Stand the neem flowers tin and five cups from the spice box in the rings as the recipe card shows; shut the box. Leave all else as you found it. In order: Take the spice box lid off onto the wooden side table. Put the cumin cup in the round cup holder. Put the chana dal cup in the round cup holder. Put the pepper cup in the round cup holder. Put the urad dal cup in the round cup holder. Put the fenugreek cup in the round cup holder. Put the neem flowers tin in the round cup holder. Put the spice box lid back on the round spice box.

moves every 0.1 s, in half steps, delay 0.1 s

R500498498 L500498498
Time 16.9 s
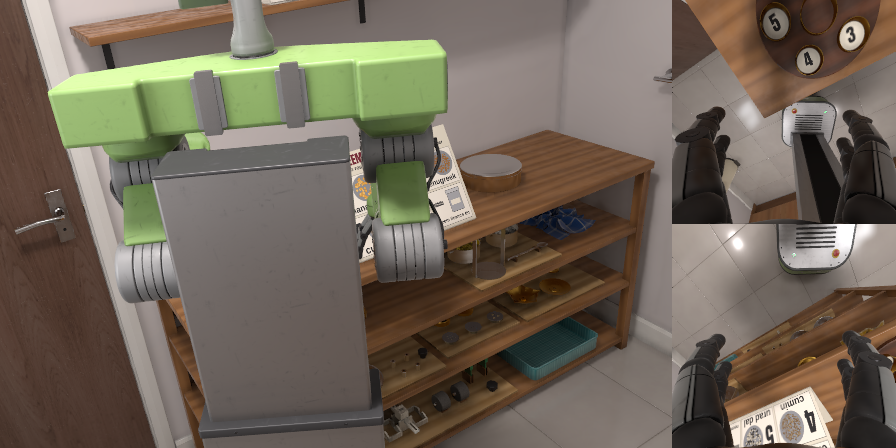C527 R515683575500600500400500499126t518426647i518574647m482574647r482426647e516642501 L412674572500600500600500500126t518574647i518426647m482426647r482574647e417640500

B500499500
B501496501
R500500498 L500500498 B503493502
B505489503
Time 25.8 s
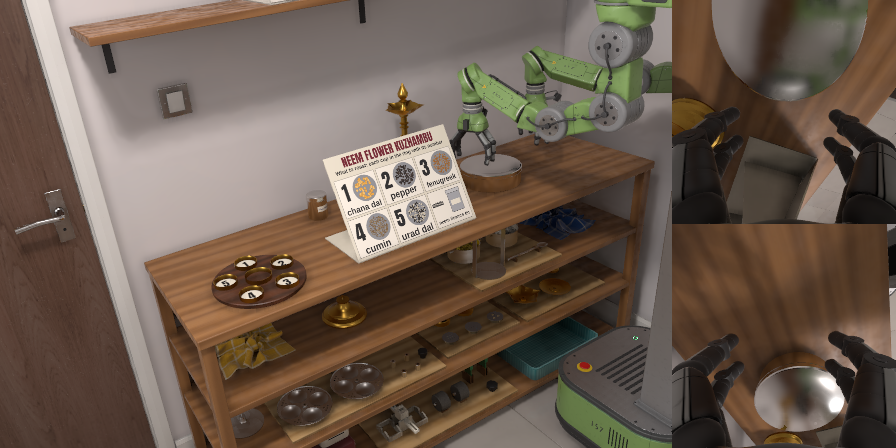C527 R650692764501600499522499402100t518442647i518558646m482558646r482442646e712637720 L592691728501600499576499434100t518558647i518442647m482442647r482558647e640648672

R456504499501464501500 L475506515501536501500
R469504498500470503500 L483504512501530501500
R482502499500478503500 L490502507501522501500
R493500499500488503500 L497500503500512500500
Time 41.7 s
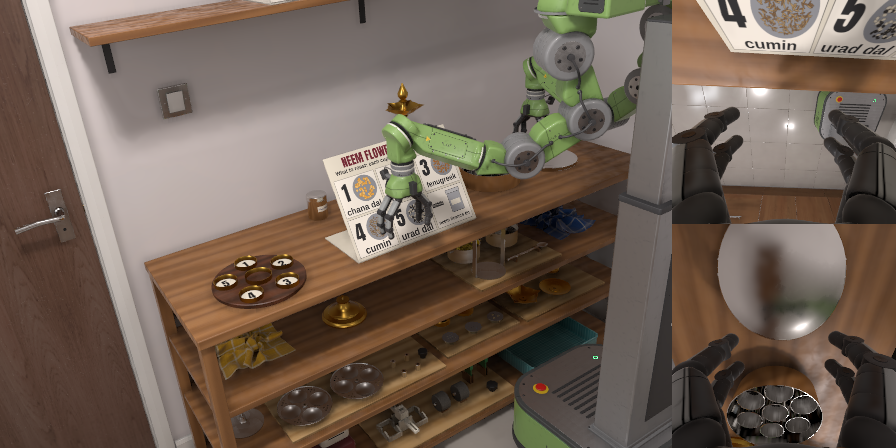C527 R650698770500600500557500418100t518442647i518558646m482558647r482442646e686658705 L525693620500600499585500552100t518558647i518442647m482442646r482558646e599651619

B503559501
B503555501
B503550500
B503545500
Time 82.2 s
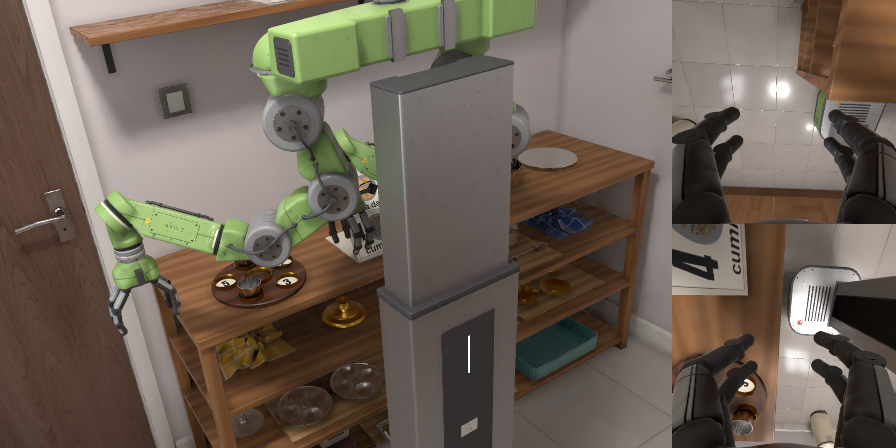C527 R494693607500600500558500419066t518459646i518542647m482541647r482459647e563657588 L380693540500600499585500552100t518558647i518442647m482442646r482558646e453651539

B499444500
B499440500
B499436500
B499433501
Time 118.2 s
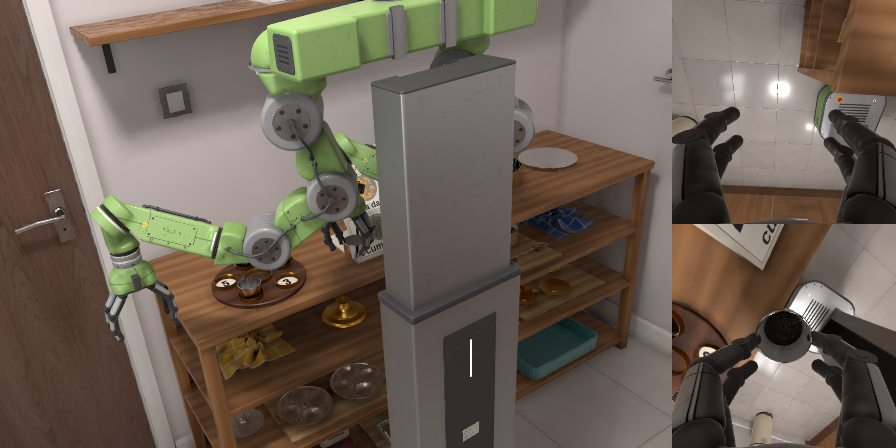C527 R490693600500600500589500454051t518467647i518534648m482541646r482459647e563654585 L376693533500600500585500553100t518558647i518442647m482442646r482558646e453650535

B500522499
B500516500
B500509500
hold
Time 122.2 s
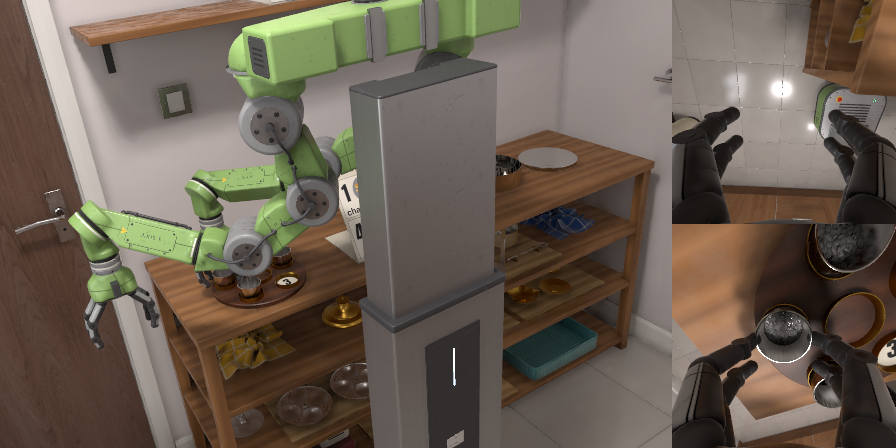C527 R406710604500600500599500515051t518467647i518534648m482542646r482459647e481632592 L369693529500600499585500553100t518558647i518442647m482442646r482558646e444649529

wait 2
Rt500500499i500492499
Rt500500501i500499500
Rt500499500i500501500m500501500r500499500
Ri500502500m500502500r500498500
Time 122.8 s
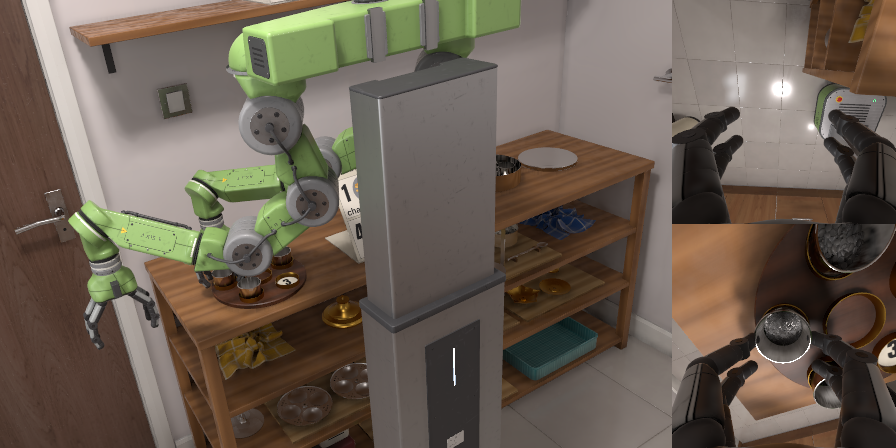C527 R406710604500600500599500515053t518465647i518534648m482542646r482459647e481632592 L369693529500600499585500553100t518558647i518442647m482442646r482558646e444649529

Rt500499499i500503500m500503500r500497500
Rt500498500i500503500m500504500r500496500
R504492499t500493500i500507499
R503484500t500494500i500505499m500501500r500499500
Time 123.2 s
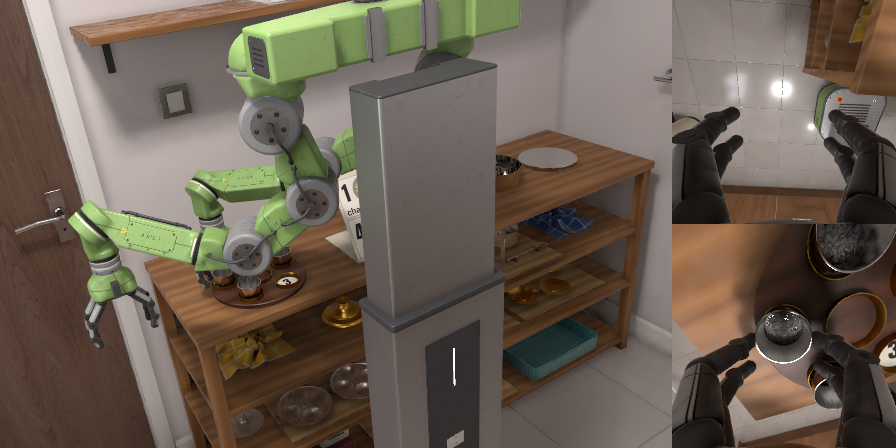C527 R406711604500600500599500515057t518464647i518537648m482544646r482456647e481632592 L368693529500600499585500553100t518558647i518442647m482442646r482558646e444649529

R503468500t500497500i500503499m500498500r500501500
R504450499i500500499m500497500r500503499
R514432497500502500500m500496501r500504500
R531426497500504500500m500497500r500503500
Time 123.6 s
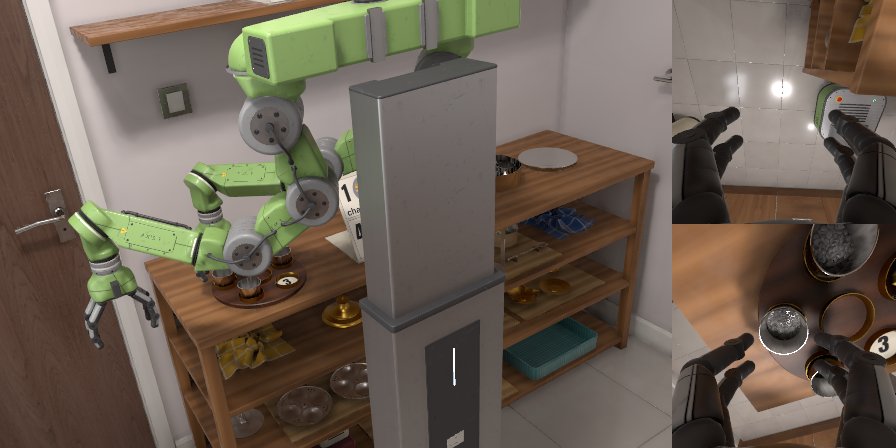C527 R406704604500600500599500515066t518459647i518541647m482544646r482456647e483633592 L368693529500600499585500553100t518558647i518442647m482442646r482558646e444649529

R564448496499506499500
R595478493499508499500
R612496493500508497500
R612498493500508497500
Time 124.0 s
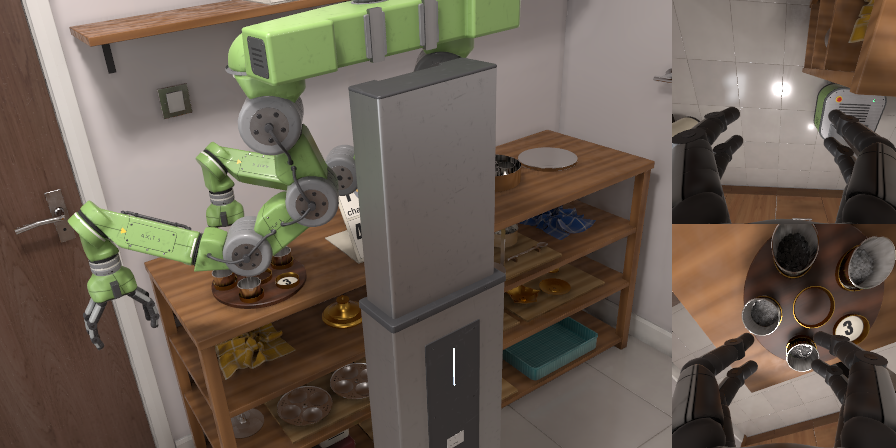C527 R418693603499600500599501511066t518459647i518541646m482541646r482459647e495640590 L368693529500600500585500553100t518558647i518442647m482442646r482558646e444649529

R610500491500508497500
R609502493500508497500
R610504494499510496500
R612502493499510496500
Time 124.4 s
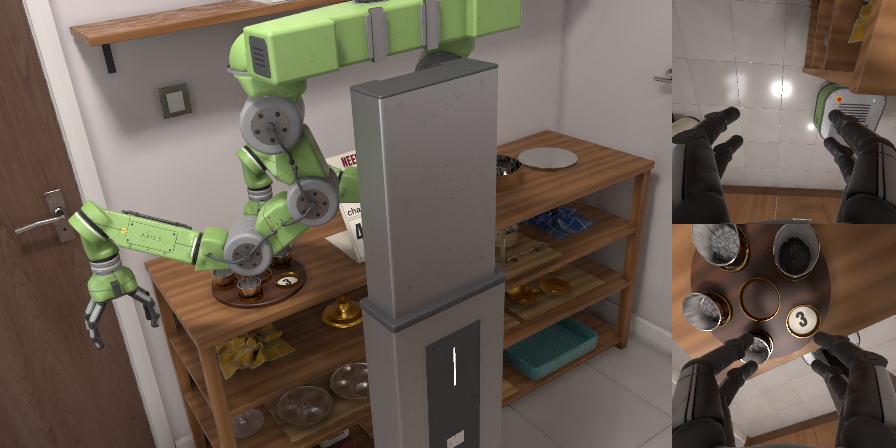C527 R442693602498600500600502505066t518459647i518541646m482541646r482459647e517648587 L369693529500600500585500553100t518558647i518442647m482442646r482558646e443649529

R612502493500508497500
R609502493500508497500
R603502493500508494500
R596502494500508494500
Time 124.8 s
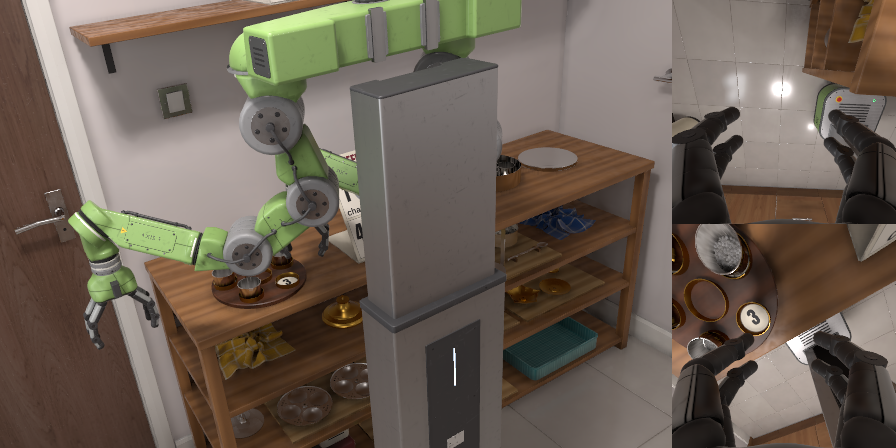C527 R465693600498600500600502498066t518459647i518541646m482541646r482459647e539651583 L369693529500600500585500553100t518558647i518442647m482442646r482558646e443649529

R578502496500506497500
R558502496500506497500
R531502497
hold
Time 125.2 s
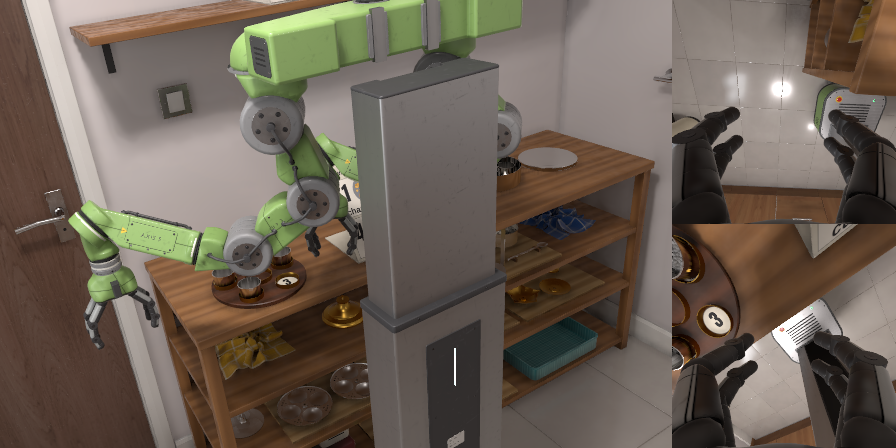C527 R482693599499600500600501493066t518459647i518541646m482541646r482459647e553651579 L369693529500600500585500553100t518558647i518442647m482442646r482558646e443649529

R503502500
hold
hold
hold
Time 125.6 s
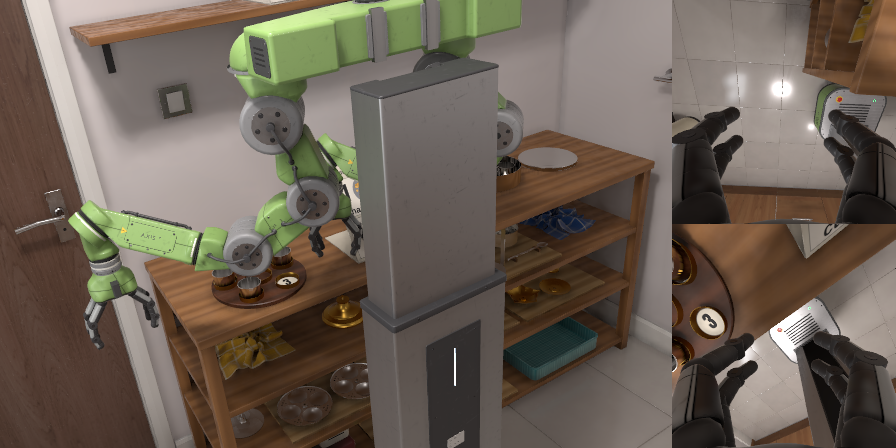C527 R483693599500600500600500492066t518459647i518541646m482541646r482459647e554651579 L368693529500600499585500553100t518558647i518442647m482442646r482558646e443649529

hold
R504500499
hold
R503500500
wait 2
B500498500
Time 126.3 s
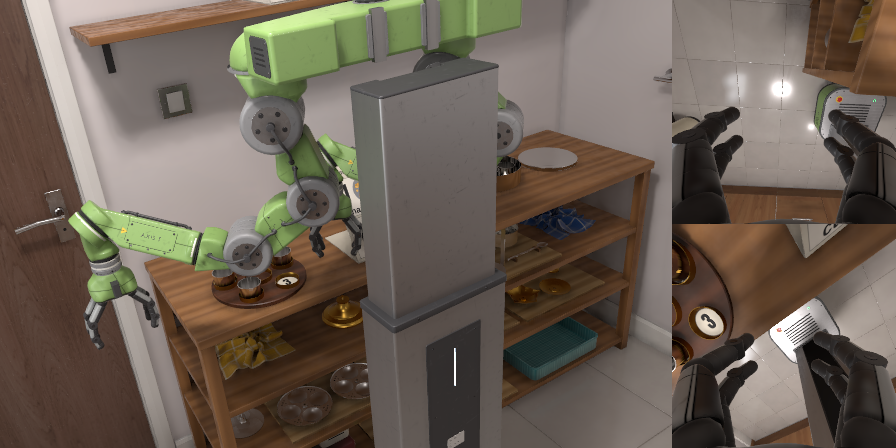C527 R483693599500600500600500493066t518459647i518541646m482541646r482459647e554651579 L369693529500600499585500553100t518558647i518442647m482442646r482558646e443649529

B500493500
B500485500
B500476500
B500468500
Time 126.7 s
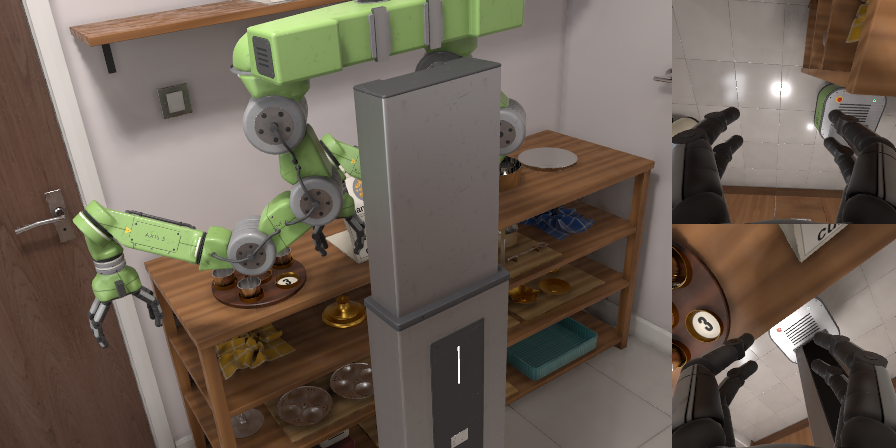C527 R486693601501600500600499493066t518459647i518541646m482541646r482459647e557651580 L371693530500600500585500553100t518558647i518442647m482442646r482558646e446649531

B500461499
B500455499
B500449499
B500444500
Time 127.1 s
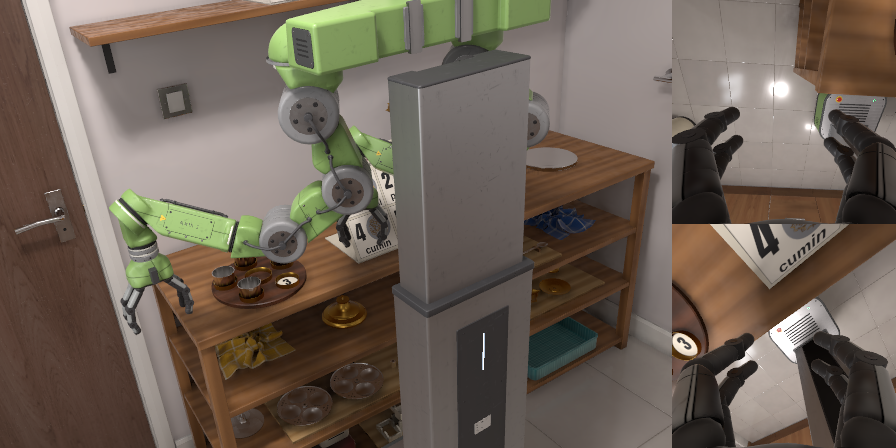C527 R502693611500600500600500492066t518459647i518541646m482541646r482459647e571651589 L388693541500600499585501553100t518558647i518442647m482442646r482558646e460649539

B500439500
B500435499
B500433499
B500430499
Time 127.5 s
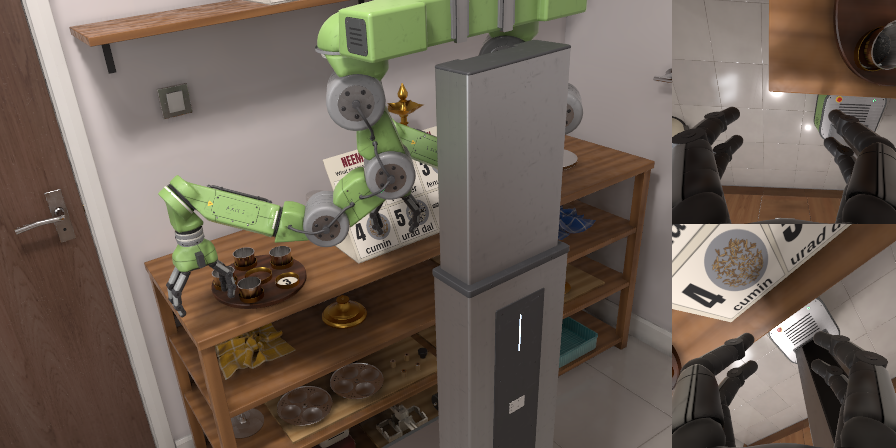C527 R525693625501600500600499492066t518459647i518541646m482541646r482459647e593651602 L410693555500600500585500553100t518558647i518442647m482442646r482558646e482649553

B500430500
B500430500
B500432499
B499433499
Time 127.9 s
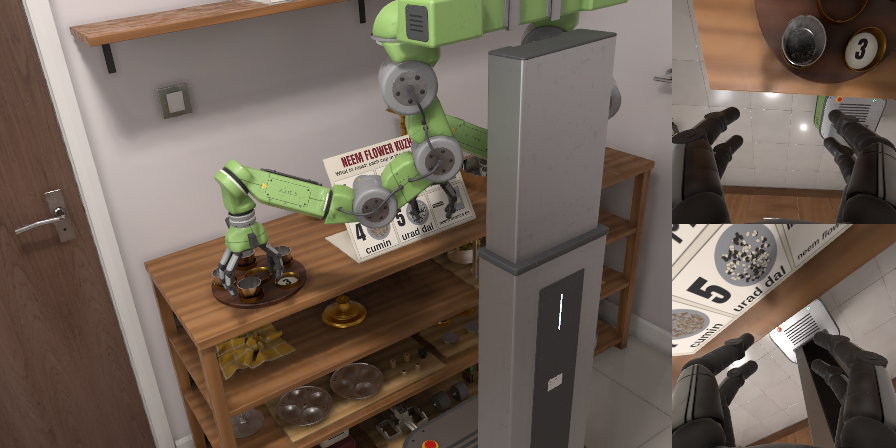C527 R551693641500600500600500492066t518459647i518541646m482541646r482459647e619651618 L436693571500600499585501553100t518558647i518442647m482442646r482558646e508649569

B500436499
B500440499
B500445499
B500451500
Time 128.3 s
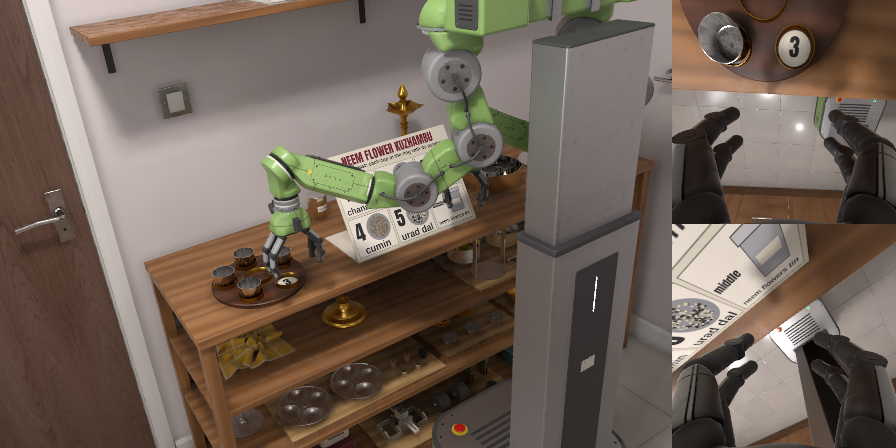C527 R575693655500600500600500492066t518459647i518541646m482541646r482459647e643651632 L460693585500600499585501552100t518558647i518442647m482442646r482558646e532650583

B500457500
R497500497500500500500 B500463500
B500471500
B500479500
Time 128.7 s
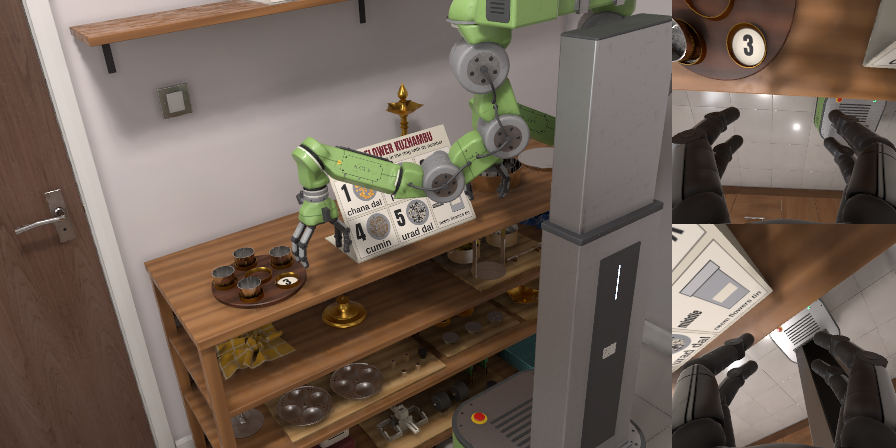C527 R590693664500600500600500492066t518459647i518541646m482541646r482459647e660651642 L475693594500600499585501552100t518558647i518442647m482442646r482558646e548650593

B500487499
hold
hold
hold
